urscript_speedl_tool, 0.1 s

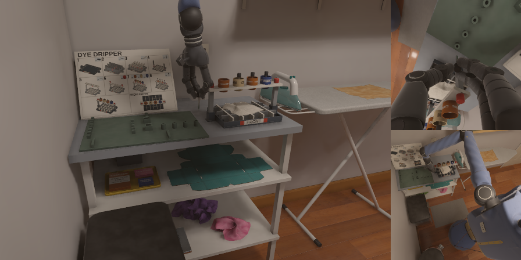R 14 259 972, 11 98 15, -70 -3 72, 2, tips 0 -14 176, 15 11 178, -15 10 178. Base. Camera 402, 0 39 92, 100 0 0

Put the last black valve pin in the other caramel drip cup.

speedl(in_tool([-0.120, -0.008, -0.173, 0.00, 0.00, 0.00]), a=5)
rq_move(255)
set_thumb([0.000, 0.010, -0.010])
set_index([0.000, -0.010, -0.010])
set_middle([0.000, -0.010, -0.010])
set_base([0.000, 0.000, 0.00])
